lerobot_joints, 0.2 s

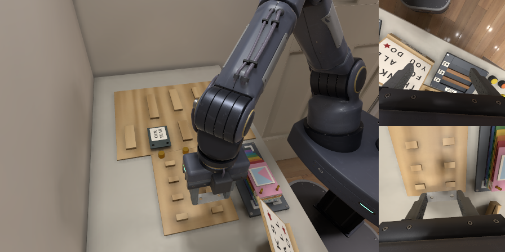R joints -7 40 10 78 -28 69 -43, 543 -138 78, 0 0 -100, -93 36 0, 58. L joints -15 19 0 86 -20 81 19, 459 183 196, 0 0 -100, 0 100 0, 110. Torso joints 415. Base. Camera 747 60 551, -42 -58 -70, -83 56 3
{"right_j1.pos": -6.5, "right_j2.pos": 40.3, "right_j3.pos": 10.0, "right_j4.pos": 78.2, "right_j5.pos": -27.8, "right_j6.pos": 69.4, "right_j7.pos": -43.1, "right_grip.pos": 52, "left_j1.pos": -14.8, "left_j2.pos": 19.0, "left_j3.pos": 0.2, "left_j4.pos": 86.2, "left_j5.pos": -19.7, "left_j6.pos": 80.8, "left_j7.pos": 19.2, "left_grip.pos": 100, "t1.pos": 414.5, "forward.pos": 0.0, "left.pos": 0.0, "turn_left.pos": 0.0}

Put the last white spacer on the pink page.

{"right_j1.pos": -9.3, "right_j2.pos": 34.3, "right_j3.pos": 10.5, "right_j4.pos": 89.5, "right_j5.pos": -27.4, "right_j6.pos": 66.0, "right_j7.pos": -37.5, "right_grip.pos": 48, "left_j1.pos": -14.8, "left_j2.pos": 19.0, "left_j3.pos": 0.2, "left_j4.pos": 86.1, "left_j5.pos": -19.7, "left_j6.pos": 80.8, "left_j7.pos": 19.2, "left_grip.pos": 100, "t1.pos": 414.5, "forward.pos": 0.1, "left.pos": 0.0, "turn_left.pos": 0.0}
